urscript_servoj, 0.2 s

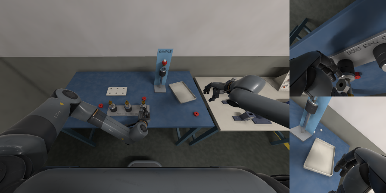R joints -19 93 -2 124 55 -42 47, 501 -401 223, 0 1 -100, 100 0 0, 43, tips 16 17 123, 26 77 124, 6 76 124, -13 40 67. L joints 63 34 -119 108 -14 -74 -29, 482 10 92, 100 1 0, -1 35 94, 35, tips 17 -21 123, 26 -72 125, 6 -73 124, -13 -40 66. Torso joints 799. Base. Head 0 52. Camera 125 -1 697, 62 0 -79, 0 -100 0
servoj([-0.3293, 1.6317, -0.0318, 2.1701, 0.9588, -0.7256, 0.8130]) # right
rq_move(142) # right
set_thumb([0.016, 0.017, 0.123]) # right
set_index([0.026, 0.077, 0.124]) # right
set_middle([0.006, 0.076, 0.124]) # right
set_ring([-0.013, 0.040, 0.067]) # right
servoj([1.1074, 0.5849, -2.0795, 1.8897, -0.2474, -1.2839, -0.5028]) # left
rq_move(163) # left
set_thumb([0.017, -0.021, 0.123]) # left
set_index([0.026, -0.072, 0.125]) # left
set_middle([0.006, -0.073, 0.124]) # left
set_ring([-0.013, -0.040, 0.066]) # left
set_torso([0.799])
set_base([0.000, 0.000, 0.0000])
set_head([-0.0005, 0.9065])

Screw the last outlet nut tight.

servoj([-0.3320, 1.6334, -0.0275, 2.1700, 0.9621, -0.7258, 0.8117]) # right
rq_move(141) # right
set_thumb([0.017, 0.017, 0.124]) # right
set_ring([-0.013, 0.040, 0.066]) # right
servoj([1.0061, 0.7084, -2.0408, 1.8311, -0.6793, -1.0757, -0.0276]) # left
set_index([0.025, -0.073, 0.125]) # left
set_ring([-0.013, -0.040, 0.067]) # left
set_torso([0.798])
